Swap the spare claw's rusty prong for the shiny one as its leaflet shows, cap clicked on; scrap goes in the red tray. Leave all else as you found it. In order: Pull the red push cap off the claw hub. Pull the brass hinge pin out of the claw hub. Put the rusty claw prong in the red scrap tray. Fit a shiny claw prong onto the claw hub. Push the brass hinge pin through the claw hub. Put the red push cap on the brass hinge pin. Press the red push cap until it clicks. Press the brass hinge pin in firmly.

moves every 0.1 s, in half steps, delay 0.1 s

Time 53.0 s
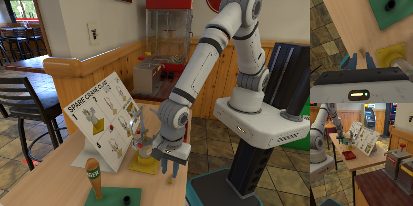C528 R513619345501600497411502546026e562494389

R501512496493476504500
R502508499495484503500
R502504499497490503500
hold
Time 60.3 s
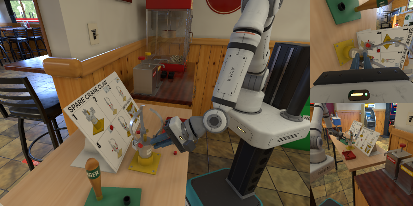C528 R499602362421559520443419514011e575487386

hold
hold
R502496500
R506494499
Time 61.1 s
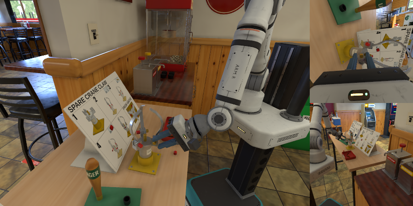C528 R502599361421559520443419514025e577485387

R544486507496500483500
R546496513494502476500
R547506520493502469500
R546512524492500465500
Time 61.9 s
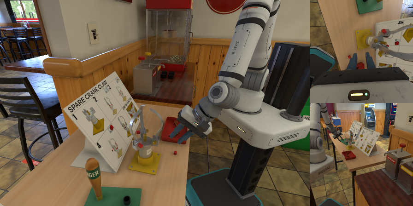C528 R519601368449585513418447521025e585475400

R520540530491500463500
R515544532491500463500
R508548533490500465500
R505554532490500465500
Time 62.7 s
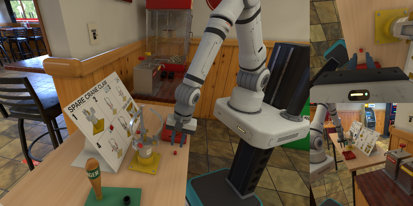C528 R523619380494600501403494525025e569480405

R501514506498498491500
R501506502499500496500
hold
hold
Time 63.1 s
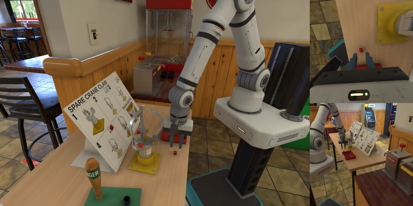C528 R523622382499600500403500524025e564483406

hold
R500506500
R500514502500502500500
R500524502
R500530500500504500500
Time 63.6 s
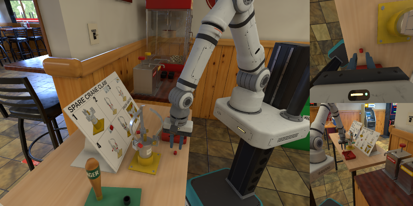C528 R523624382500600500403500525025e563484405

R500530500
R500526500
R500518500
R500512500
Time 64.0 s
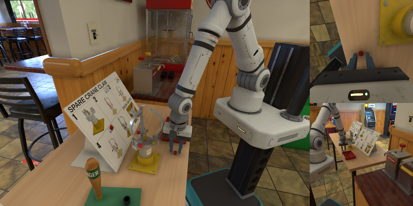C528 R523630382500600500404500527025e560488403

hold
hold
hold
R500500500500500500475
hold
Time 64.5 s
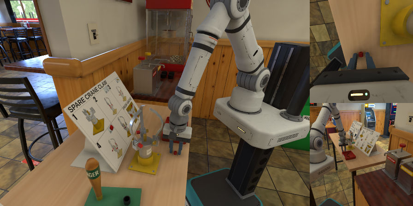C528 R523631382500600500404500527025e559489403

hold
hold
R502498500
hold
hold
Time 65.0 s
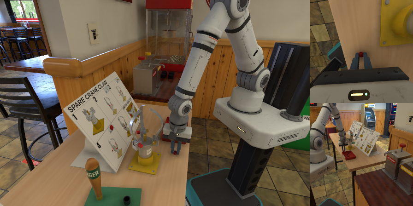C528 R523631382500600500404500527013e559489403

R500500500
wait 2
R500494500
R500486500
R496474499501500504500
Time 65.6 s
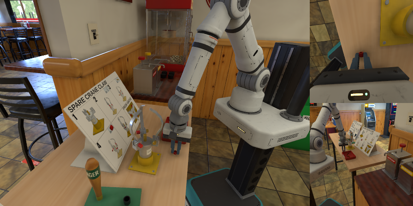C528 R523631382500600500404500527013e559488403

R494462501504500509500
R487452501506500518500
R482446500508500525500
R476444498509498531500
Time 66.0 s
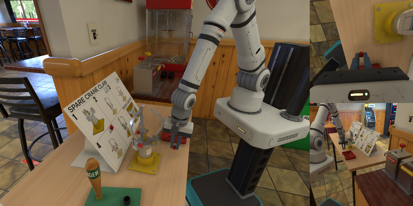C528 R521622382491600502404491526013e564484404

R471444499510498535500
R471448499509500537500
R470450497509500537500
R472458497509500537500
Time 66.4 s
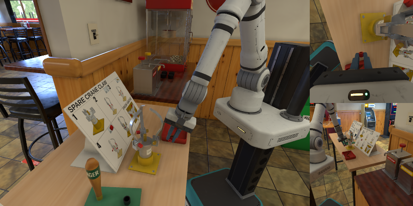C528 R516612382468594508409467524013e574478406

R470462497509498537500
R472470497509498537500
R472474497509500537500
R472480495509500539500
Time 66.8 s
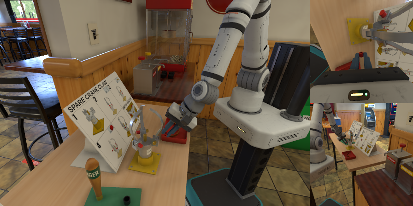C528 R510605381446583514420444520013e578476404

R472484495509498537500
R475490494510498535500
R478492490507500531500
R482496487504500524500
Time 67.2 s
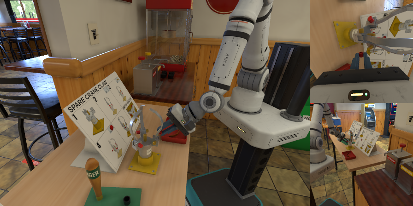C528 R505602381429568518434427516013e577479399

R487498486504500516500
R493498488
R498498491
R501500496
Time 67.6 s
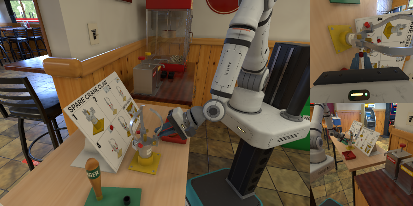C528 R502602378421558520443419514013e575482393

hold
hold
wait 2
R499498498
R499498496502504500500
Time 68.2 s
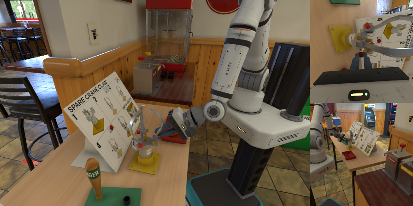C528 R503602377422559520443419514013e576482393

R500500492
R500500492
R498500491
R498498491
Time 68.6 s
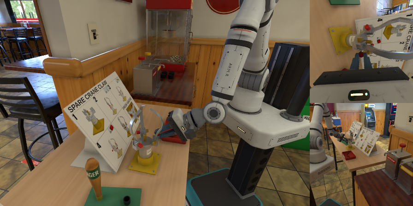C528 R502602376422558522443419514013e576483392

R498500491
R498500491
R499500494
R501502496
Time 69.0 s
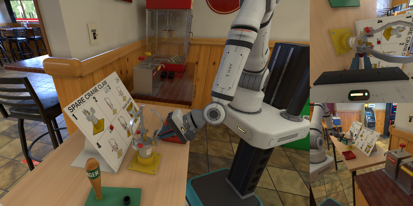C528 R502602374422558522443419514013e576484391

R502504499
hold
hold
R500500500500500500500
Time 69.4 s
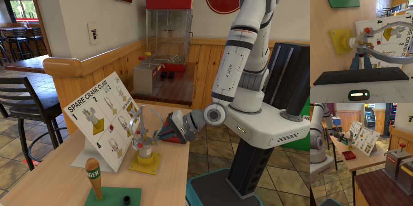C528 R502602374422558522444418514013e575484391

hold
hold
hold
R500500500500500500513
hold
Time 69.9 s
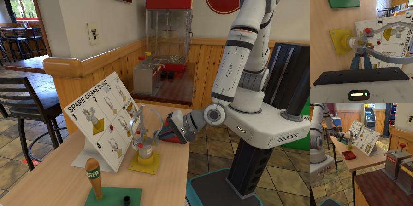C528 R502602374422558522444418514013e575484391

hold
hold
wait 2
R504498499
R515492498500500498500
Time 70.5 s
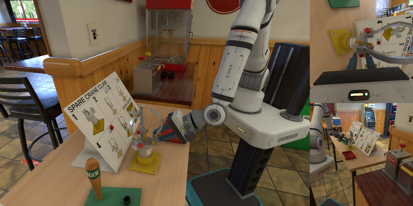C528 R502602374422558522444418514026e575484390

R526484494500498498500
R537474491498498500500
R542470488
R535474490498498500500
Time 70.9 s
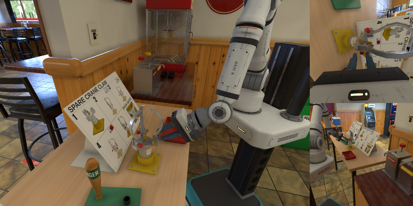C528 R506599373422558521443419514026e579481392

R524482494507492498500
R511492498529478493500
R502498499550464488500
R500500498570450482500
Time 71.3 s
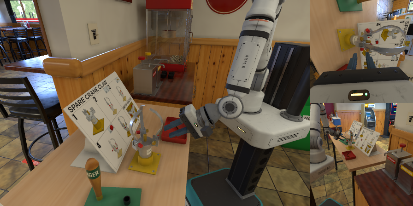C528 R512595371421559520441419504026e584478394

R500500500581440479500
R500500500588436478500
R500500500588436478536
R500500500588438478500
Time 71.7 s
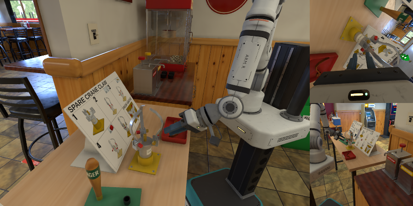C528 R512595371422559520442442442026e584478393

R500500500581442481500
R500500500563454485500
R498500500542468490500
R494502499520484495500
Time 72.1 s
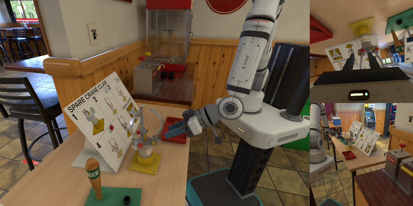C528 R512595371421558521469492405046e584479393

R486508497507496498500
R475514494
R466518489
R461520490
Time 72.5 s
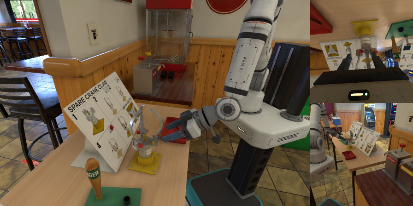C528 R509597370422558521475501403062e582480392

R463520491
R468518494
R474514498
R485510502
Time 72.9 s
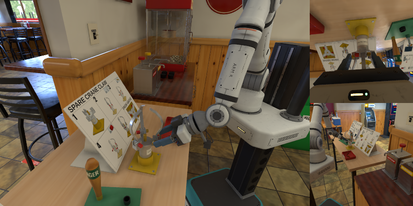C528 R502601368422558521475501403062e576484389

R492504500500500500460
R497502497500500500460
R499500498500500500460
R500500498500500500460
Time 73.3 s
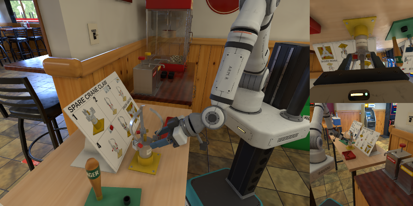C528 R499602368422558521475501403055e574486389

R502500500500500500460
R500500500500500500460
R500500500500500500460
R500500500500500500460
hold
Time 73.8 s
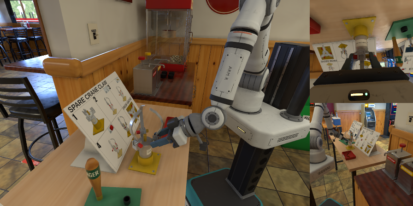C528 R499602368422558521475501403046e574486388

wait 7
R500500500500500500516
hold
hold
hold
hold
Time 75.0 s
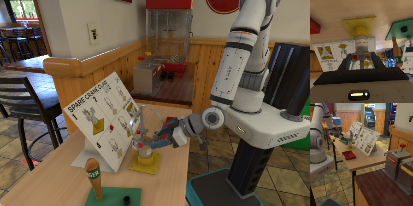C528 R499603368422558521475501403061e574486388

hold
R502498500
R506494499
R513490497
R524482494
R533470492500500500517
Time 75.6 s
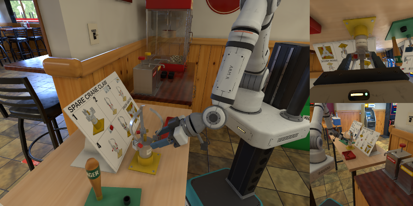C528 R500602368422558521475501403062e575485389

R540456489
R544444490
R546434491
R544428490
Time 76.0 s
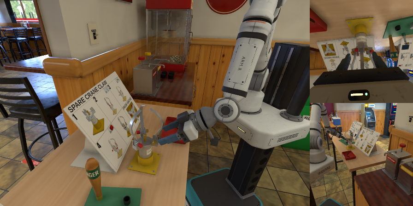C528 R508594366421558521475501403071e583480392

R537432491
R529442493
R520458495
R511474497
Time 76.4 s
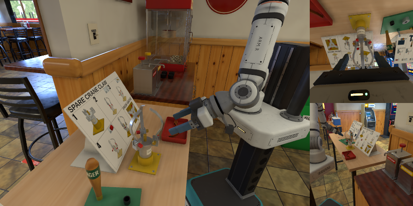C528 R515580364421558521475501403079e593473400

R504488499
hold
hold
hold
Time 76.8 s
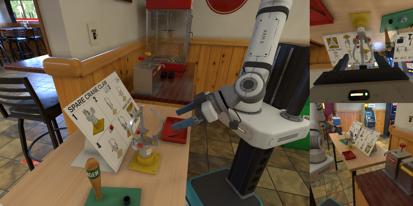C528 R517577364421558521475501403079e595471402

hold
hold
hold
hold
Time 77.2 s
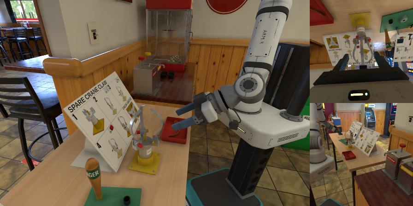C528 R517577364421558521475501403079e595471402

hold
hold
hold
hold
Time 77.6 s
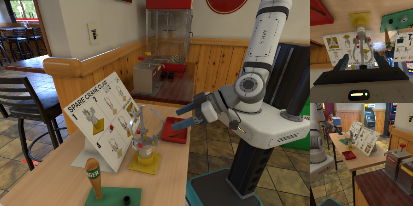C528 R517577364421558521475501403079e595471402

done
